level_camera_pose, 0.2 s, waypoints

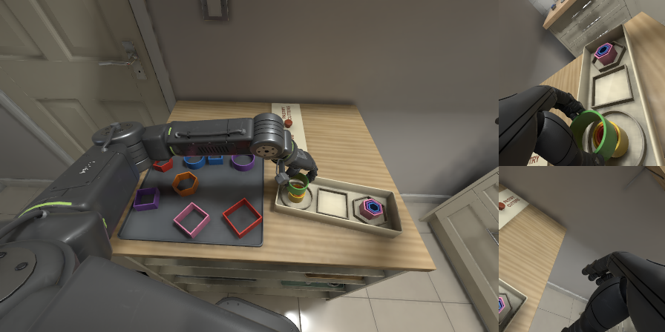R 409 209 223, 0 100 0, 32 0 95, 81, tips 13 -10 103, 18 89 104, 3 90 105, -11 90 102, -24 88 86. L 130 447 315, -1 100 0, -96 0 -29, 49, tips 13 -9 105, 20 -71 106, 6 -71 105, -8 -35 48, -18 -34 44. Base. Head 18 51. Camera 530, 0 77 63, 100 0 0
R602552306500600500532500595081t500500500i500500500m500500500r500500500l500500500 L532612329499600500404500471049t500500500i500500500m500500500r500500500l500500500 B500500500 E500500

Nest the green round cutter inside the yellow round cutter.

L535613327499600500404500473035t501485499i499508500m500506499
